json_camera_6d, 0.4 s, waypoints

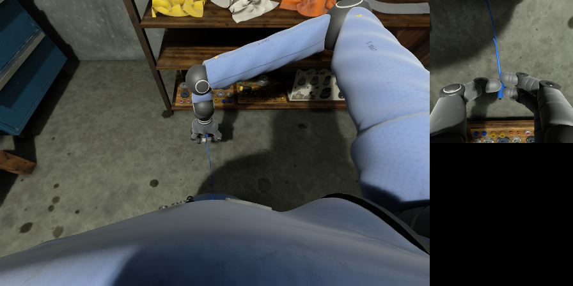R -41 -13 819, 0 46 89, -100 -7 4, 0, tips 0 -12 158, 15 8 159, -15 13 160. Base. Head 0 62. Camera 939, 0 -47 -88
{"arm": {"position": [-0.041, -0.013, 0.819], "rotation": [-0.082, 0.886, -0.457, -0.997, -0.074, 0.036], "gripper": 0.000, "thumb": [0.000, -0.012, 0.158], "index": [0.015, 0.008, 0.159], "middle": [-0.015, 0.013, 0.160]}, "base": [0.000, 0.000, 0.000], "head": [0.000, 1.082]}

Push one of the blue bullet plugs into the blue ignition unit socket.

{"arm": {"position": [-0.086, -0.017, 0.666], "rotation": [0.006, 0.884, -0.468, -1.000, 0.004, -0.005], "gripper": 0.000, "thumb": [0.000, -0.001, 0.151], "index": [0.015, 0.001, 0.155], "middle": [-0.015, 0.001, 0.154]}, "base": [0.000, 0.000, 0.000], "head": [0.000, 1.082]}
